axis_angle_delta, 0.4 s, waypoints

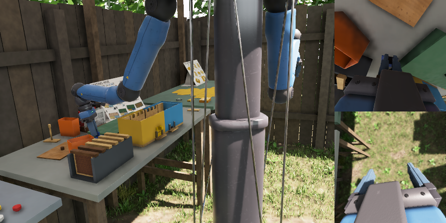R 449 -432 305, 50 -17 -85, -31 -95 0, 94. L 374 576 82, -3 -21 -98, 99 -13 0, 13. Base. Camera -937 253 505, 97 -4 -25, -5 -100 -6

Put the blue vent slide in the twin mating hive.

right position: 0.0 0.0 0.0; rotation: 0.97 -0.09 0.24 0.1
left position: 7.4 -5.5 11.0; rotation: 0.93 -0.18 -0.31 24.7; gripper: 0.0
base: 0.0 0.0 0.0
